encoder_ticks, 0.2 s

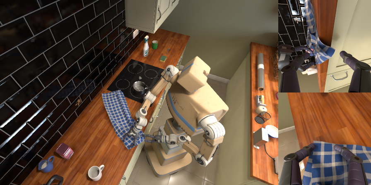R joints 42 -7 -49 72 -25 -69 147, 520 43 944, 57 23 -79, 37 -93 0, 48, tips 0 -33 146, 0 32 147. L joints 1 21 -72 101 42 -14 11, 364 37 903, 85 -45 -26, -23 12 -96, 79, tips 0 48 146, 0 -47 147. Torso joints 590. Camera 625 515 2165, -24 -60 -77, -94 34 3
2532,1972,1486,2864,1763,1267,3717,48,0,-33,146,0,32,147,2065,2285,1232,3201,2523,1884,2178,79,0,48,146,0,-47,147,590

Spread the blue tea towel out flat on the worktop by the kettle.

2532,1974,1479,2858,1770,1277,3716,48,0,-33,146,0,32,147,2090,2259,1222,3174,2531,1872,2185,80,0,49,146,0,-48,147,591
